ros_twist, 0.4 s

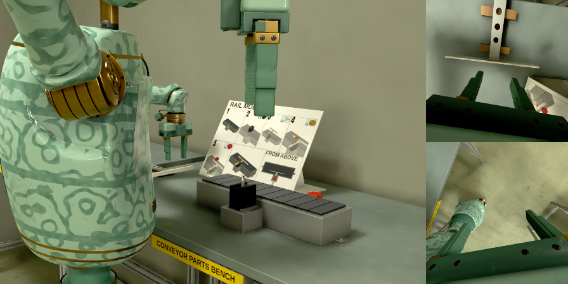R 322 -497 390, 0 0 -100, 0 -100 0, 110. L 161 644 80, 1 -1 -100, 82 57 0, 54. Base. Camera 260 -1065 442, 2 98 -18, 100 -2 2

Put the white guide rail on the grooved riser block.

right_twist: {linear: {x: 0.000, y: 0.000, z: 0.000}, angular: {x: 0.00, y: 0.00, z: 0.00}}
right_gripper: {position: 0.110}
left_twist: {linear: {x: -0.074, y: 0.064, z: -0.066}, angular: {x: -0.01, y: 0.00, z: 0.24}}
left_gripper: {position: 0.054}
cmd_vel: {linear: {x: 0.000, y: 0.000}, angular: {z: 0.000}}
